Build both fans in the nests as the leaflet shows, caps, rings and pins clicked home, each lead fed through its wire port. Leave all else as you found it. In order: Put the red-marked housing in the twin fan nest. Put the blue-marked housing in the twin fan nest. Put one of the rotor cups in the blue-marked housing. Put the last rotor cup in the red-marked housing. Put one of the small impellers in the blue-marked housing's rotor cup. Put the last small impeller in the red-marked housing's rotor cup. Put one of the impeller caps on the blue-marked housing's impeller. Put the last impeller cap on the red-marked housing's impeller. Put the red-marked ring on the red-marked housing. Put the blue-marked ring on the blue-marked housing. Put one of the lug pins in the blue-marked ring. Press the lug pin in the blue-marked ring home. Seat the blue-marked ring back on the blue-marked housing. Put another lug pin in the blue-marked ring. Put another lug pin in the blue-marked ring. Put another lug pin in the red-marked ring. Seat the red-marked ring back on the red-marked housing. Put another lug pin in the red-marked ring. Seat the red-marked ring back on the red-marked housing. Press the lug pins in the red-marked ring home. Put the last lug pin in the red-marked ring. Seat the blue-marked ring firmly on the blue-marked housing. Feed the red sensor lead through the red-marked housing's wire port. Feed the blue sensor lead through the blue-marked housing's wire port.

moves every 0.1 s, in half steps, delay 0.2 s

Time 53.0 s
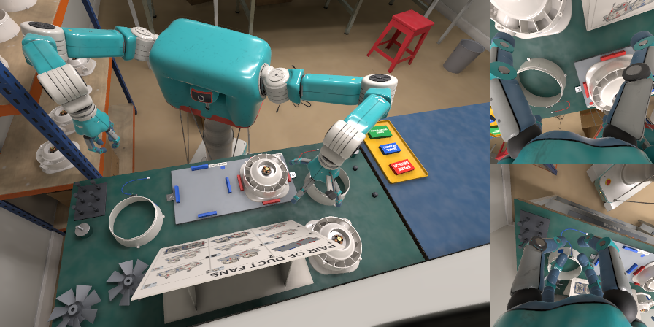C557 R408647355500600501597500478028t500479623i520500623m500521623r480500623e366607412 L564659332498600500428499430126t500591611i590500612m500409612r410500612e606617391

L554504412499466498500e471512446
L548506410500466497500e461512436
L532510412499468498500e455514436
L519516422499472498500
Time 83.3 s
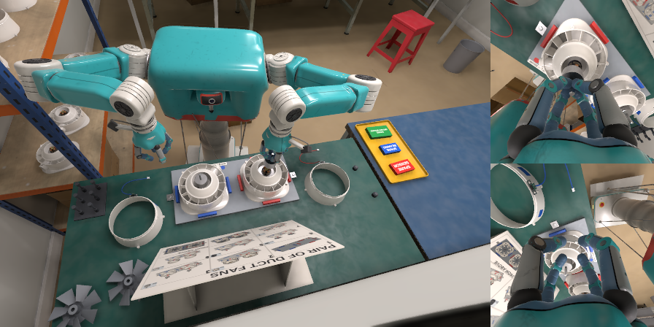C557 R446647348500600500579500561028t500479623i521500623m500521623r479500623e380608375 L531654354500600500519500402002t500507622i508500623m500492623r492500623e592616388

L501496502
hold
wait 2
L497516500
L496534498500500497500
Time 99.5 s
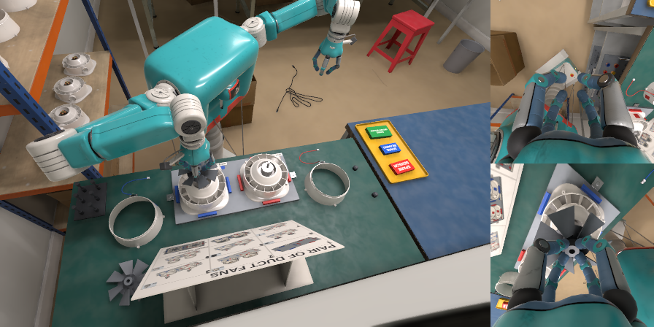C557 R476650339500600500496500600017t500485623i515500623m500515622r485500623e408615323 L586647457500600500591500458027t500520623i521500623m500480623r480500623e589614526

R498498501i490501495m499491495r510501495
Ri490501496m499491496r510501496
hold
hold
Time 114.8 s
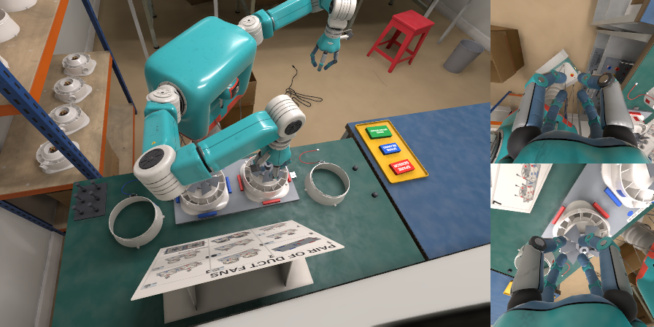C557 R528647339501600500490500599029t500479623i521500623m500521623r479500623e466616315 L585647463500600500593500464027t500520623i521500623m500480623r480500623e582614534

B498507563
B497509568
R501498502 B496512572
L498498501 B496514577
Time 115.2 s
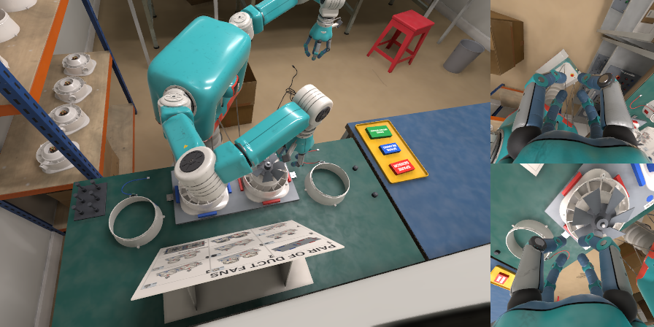C557 R547647351501600500472500596029t500479623i521500623m500521623r479500623e488616315 L580647484500600500598500481027t500520623i521500623m500480623r480500623e566614551

B496517580
R500498503498498501500 L500498503 B495520579
B495523577
R499496498500500500500 B495526577
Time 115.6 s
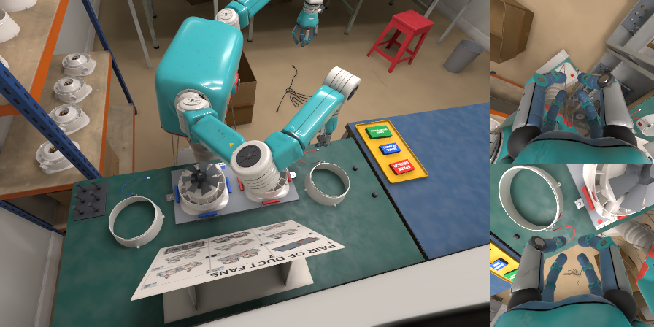C557 R568647371501600500450500587029t500479623i521500623m500521623r479500623e518616322 L569647507500600500600500504027t500520623i521500623m500480623r480500623e540614570

R500498500 B494529575
B494531571
B495534567
B495537560
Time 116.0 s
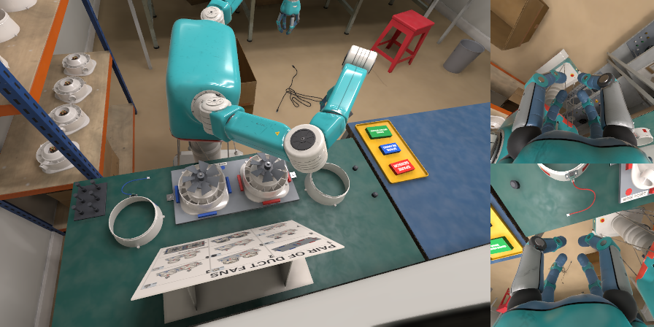C557 R584647395500600500431500572029t500479623i521500623m500521623r479500623e548616337 L553647528500600500596500528027t500520623i521500623m500480623r480500623e510614582

B495540550
L499496496 B494542549
B495544551
B496545556
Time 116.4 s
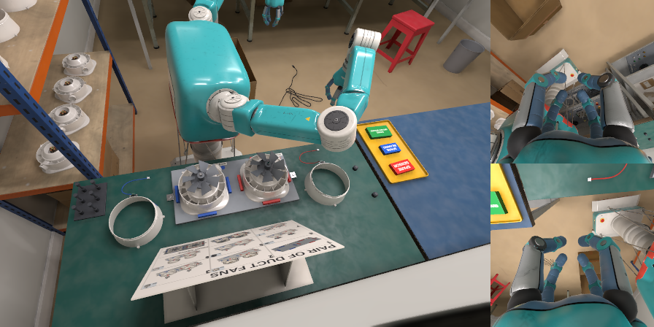C557 R593648417500600500418500558029t500479623i521500623m500521623r479500623e569616352 L538648542500600500589500545027t500520623i521500623m500480623r480500623e485614586

B499547545
B501549531
B503550517
R497496497 L500496497 B505551512
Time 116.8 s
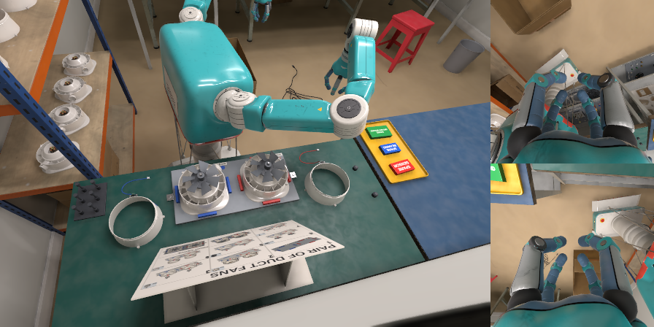C557 R595647432500600500412500547029t500479623i521500623m500521623r479500623e579616364 L525647548500600500583500556027t500520623i521500623m500480623r480500623e467614586

B515551503
R500498500 B530552487
B543550479
B551550478
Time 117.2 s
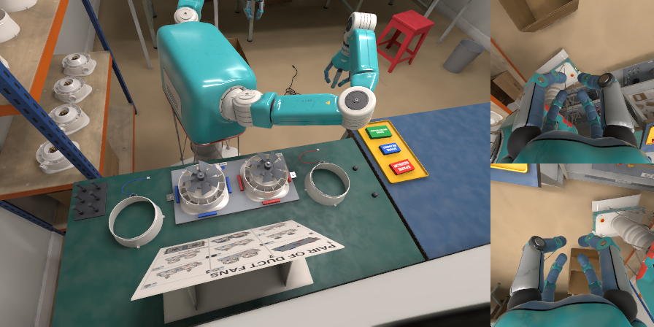C557 R597647441501600500409501541029t500479623i521500623m500521623r479500623e586616373 L519647552500600500579500562027t500520623i521500623m500480623r480500623e460614586

R497496500500502500500 B555549478
L499498498 B554548477
B548547477
B535547477
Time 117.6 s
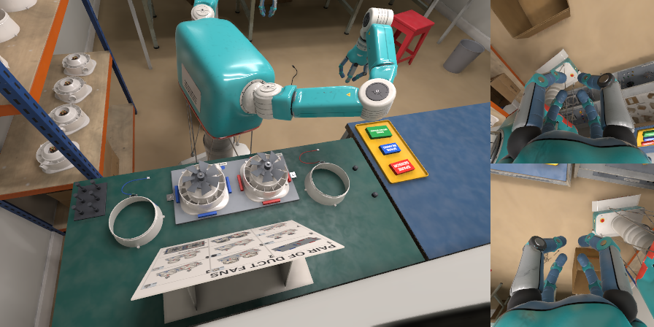C557 R615647450500600500409500541029t500479623i521500623m500521623r479500623e604616382 L537647562500600500579500562027t500520623i521500623m500480623r480500623e477614596

B521547476
hold
hold
hold
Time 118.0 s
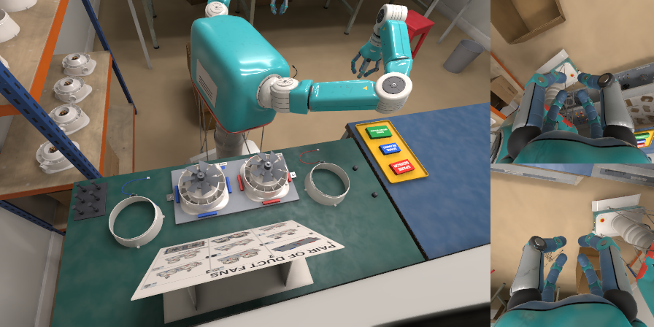C557 R627648457500600500409500542029t500479623i521500623m500521623r479500623e615616388 L549648569500600500579500562027t500520623i521500623m500480623r480500623e488614602

hold
hold
hold
R500498500
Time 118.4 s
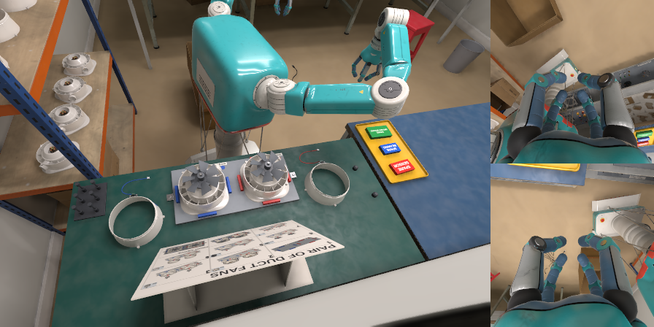C557 R626647451500600500411500546029t500479623i521500623m500521623r479500623e611616384 L553648567500600500581500558027t500520623i521500623m500480623r480500623e495614603

hold
hold
B500500500
B500500498
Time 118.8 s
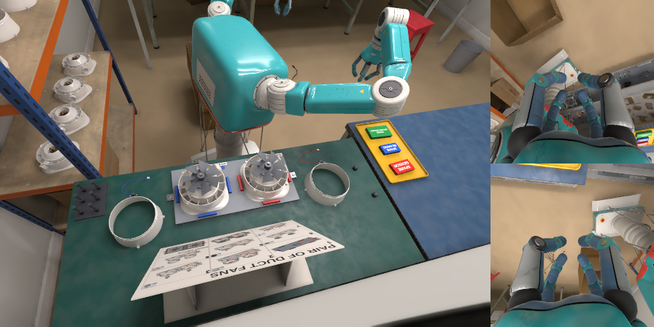C557 R626648452500600500411500545029t500479623i521500623m500521623r479500623e612616384 L553648567500600500581500559027t500520623i521500623m500480623r480500623e494614603

B503501488
B504501479
B503501479
B502500479
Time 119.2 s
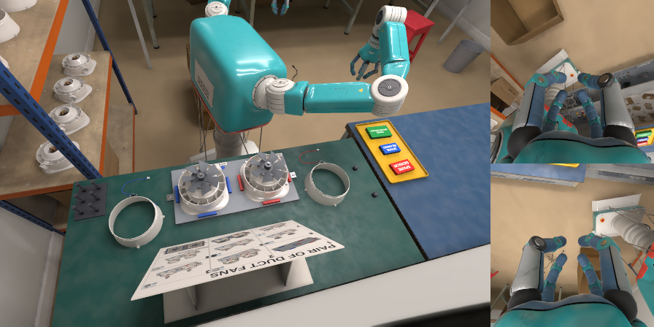C557 R625647452501600500411501545029t500479623i521500623m500521623r479500623e611616384 L551647566500600500581500559027t500520623i521500623m500480623r480500623e493614602

L497496500 B501499476
B500498472
B499497469
B499496465
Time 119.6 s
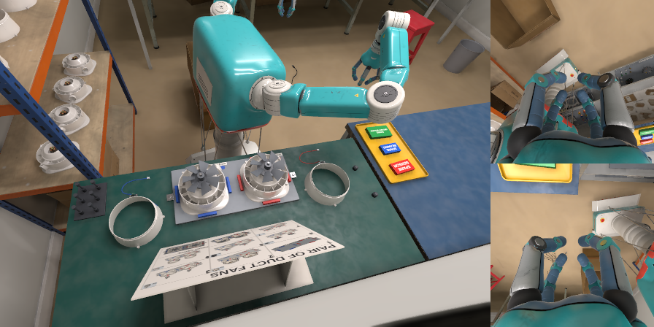C557 R625647444500600500414500551029t500479623i521500623m500521623r479500623e606616377 L559647563500600500585500553027t500520623i521500623m500480623r480500623e502614603

R497496497 B499494460
R500498497 L500498497 B499493456
B499492452
B498490449
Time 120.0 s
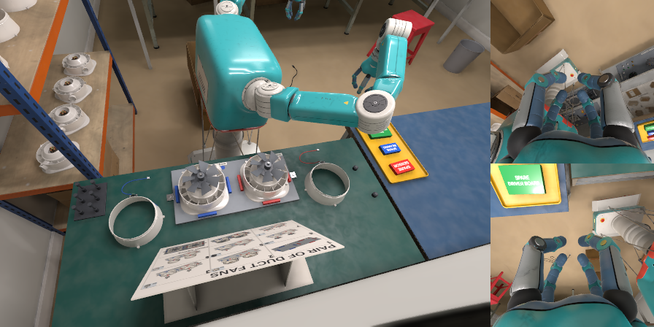C557 R622647433500600500419500559029t500479623i521500623m500521623r479500623e595616367 L567647558500600500589500545027t500520623i521500623m500480623r480500623e517614602

R499498498 B498488445
B498487439
B498484437
L500498500 B498482434
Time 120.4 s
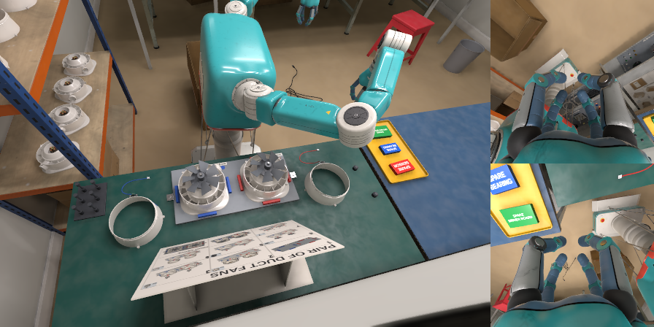C557 R614647413500600500430500572029t500479623i521500623m500521623r479500623e578616354 L582647546500600500596500529027t500520623i521500623m500480623r480500623e538614599

B498480432
B499478428
R499498498 L499498498 B499475422
L500498497 B500473421
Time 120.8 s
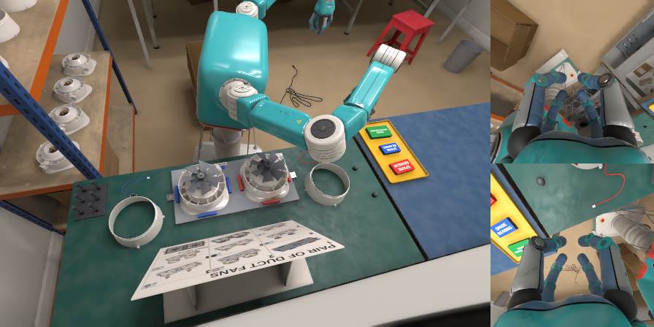C557 R601647393500600500445500584029t500479623i521500623m500521623r479500623e555616342 L595647529500600500599500511027t500520623i521500623m500480623r480500623e562614590

B502470418
B503468418
B503465427
B502461435
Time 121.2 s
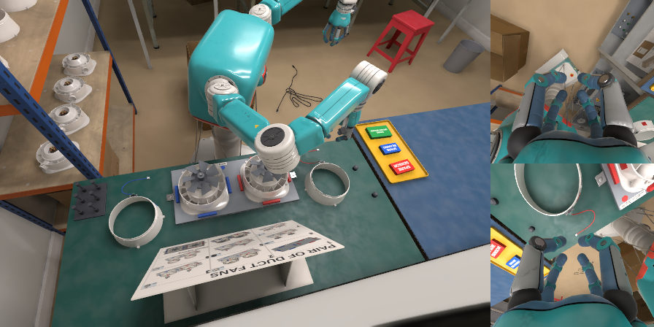C557 R580647371500600500467501595029t500479623i521500623m500521623r479500623e522616333 L607647505500600500599500486027t500520623i521500623m500480623r480500623e590614571

B502459434
B501456426
B501454425
B501451431
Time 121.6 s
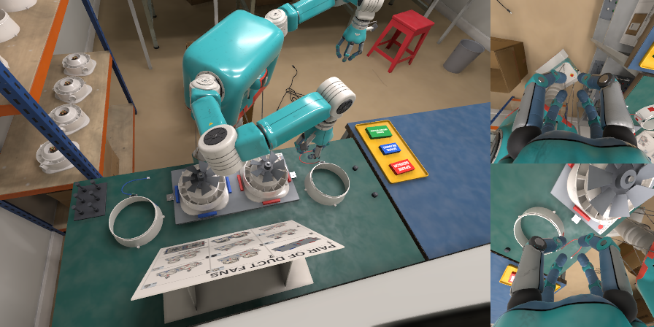C557 R556647355500600500492500600029t500479623i521500623m500521623r479500623e490616332 L615647477500600500592500462027t500520623i521500623m500480623r480500623e615614546

B501447436
B501444439
B500441437
L497498500 B499438438
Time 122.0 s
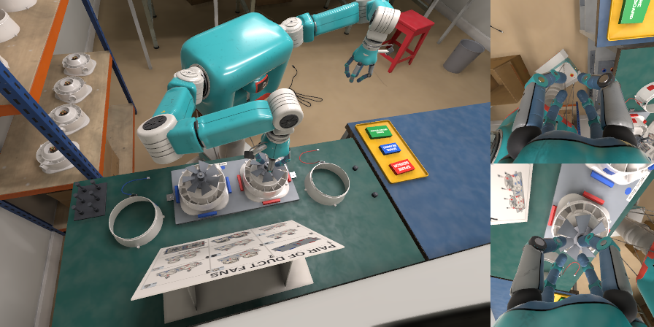C557 R525647343500600500520500598029t500479623i521500623m500521623r479500623e456616339 L616647445500600500578500438027t500520623i521500623m500480623r480500623e635614511

B499435440
B499432442
R499496498 B498429442
B498426444
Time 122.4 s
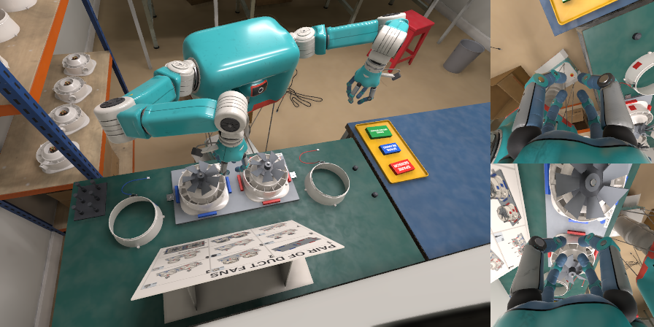C557 R496648340500600500544500590029t500479623i521500623m500521623r479500623e428616354 L609648415500600500560500420027t500520623i521500623m500480623r480500623e645614474

R498498501 B498423446
B498420448
B498418450
B498415454
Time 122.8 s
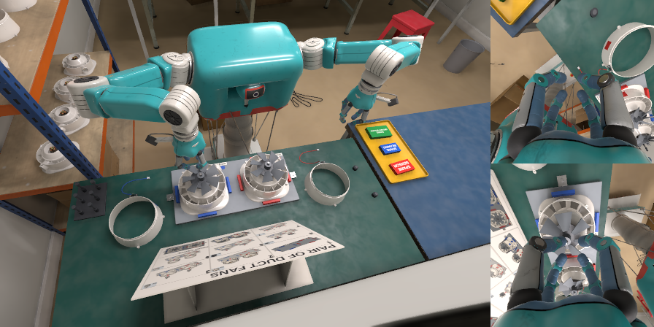C557 R469647343500600500564500577029t500479623i521500623m500521623r479500623e406616373 L597648389500600500539500408027t500520623i521500623m500480623r480500623e645614439

B498412456
B499409459
L503496503 B500408452
B501408424
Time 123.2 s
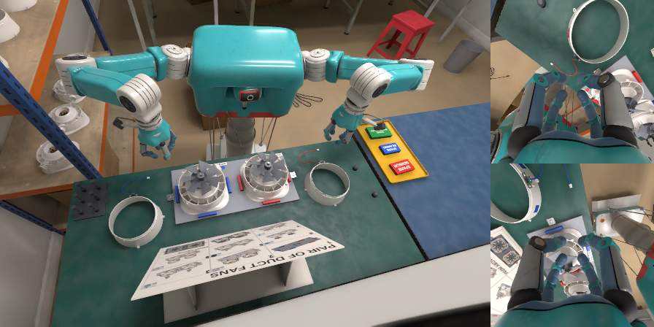C557 R447648351500600500578500563029t500479623i521500623m500521623r479500623e392616392 L582648371500600500521500402027t500520623i521500623m500480623r480500623e639614410

R489498499 B504407422
B508408450
R513492503 B510406475
B508404484
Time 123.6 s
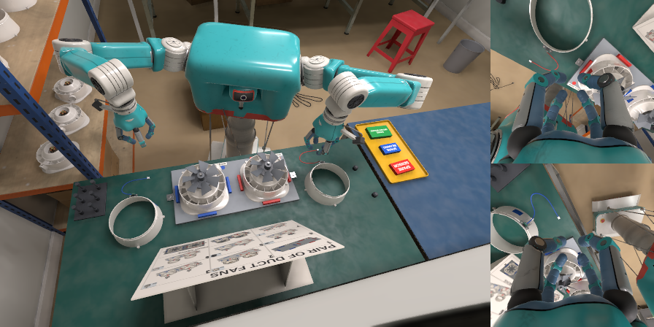C557 R426648363500600500588500547029t500479623i521500623m500521623r479500623e380616414 L562647358500600500502500400027t500520623i521500623m500480623r480500623e627614385

L497496503 B506403485
B505401488
B505400493
R501498502 B505399496
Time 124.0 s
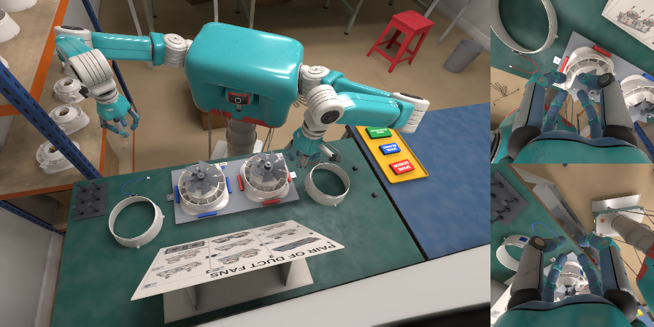C557 R415647372500600500594500535029t500479623i521500623m500521623r479500623e376616428 L549647348500600500489500401027t500520623i521500623m500480623r480500623e616614367

R500496503 B501499511
B501499527
B501500523
hold
